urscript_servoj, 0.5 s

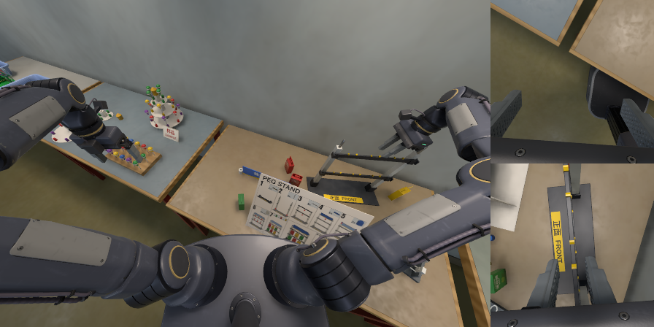R joints -124 -37 -145 52 -24 93 -113, 454 -542 342, 2 26 -96, 99 -10 0, 28. L joints 18 3 -2 93 -19 77 -17, 371 411 402, 0 0 -100, 0 -100 0, 110. Torso joints 567. Base. Head 0 54. Camera 45 -1 831, 58 0 -81, 0 -100 0
servoj([-2.1705, -0.6372, -2.5229, 0.9105, -0.4180, 1.6181, -1.9719]) # right
rq_move(189) # right
servoj([0.3153, 0.0552, -0.0360, 1.6229, -0.3334, 1.3517, -0.2963]) # left
rq_move(0) # left
set_torso([0.567])
set_base([0.000, 0.000, 0.0000])
set_head([0.0019, 0.9499])

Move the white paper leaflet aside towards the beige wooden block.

servoj([-2.1007, -0.5746, -2.3716, 0.9427, -0.4620, 1.6910, -1.9162]) # right
rq_move(152) # right
set_base([0.000, 0.000, 0.0001])
set_head([0.0032, 0.9497])
